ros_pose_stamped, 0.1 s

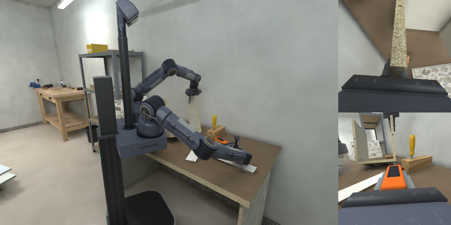R 538 -209 77, 5 100 0, 100 -5 0, 42. L 558 209 276, 2 33 -94, -100 6 0, 17. Base. Camera -227 -1040 597, 40 87 -27, 91 -42 -1
right_pose: {position: {x: 0.5379, y: -0.2087, z: 0.0766}, orientation: {x: -0.511, y: -0.488, z: -0.512, w: 0.488}}
right_gripper: {position: 0.0418}
left_pose: {position: {x: 0.5584, y: 0.2094, z: 0.2757}, orientation: {x: -0.677, y: 0.717, z: 0.115, w: 0.122}}
left_gripper: {position: 0.0168}
base: {forward: 0.0000, left: 0.0000, turn_left: 0.000}

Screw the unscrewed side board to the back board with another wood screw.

right_pose: {position: {x: 0.5378, y: -0.2052, z: 0.0775}, orientation: {x: -0.511, y: -0.488, z: -0.513, w: 0.488}}
right_gripper: {position: 0.0318}
left_pose: {position: {x: 0.5605, y: 0.2574, z: 0.2636}, orientation: {x: -0.687, y: 0.722, z: 0.060, w: 0.055}}
left_gripper: {position: 0.0000}
base: {forward: 0.0001, left: 0.0000, turn_left: 0.000}
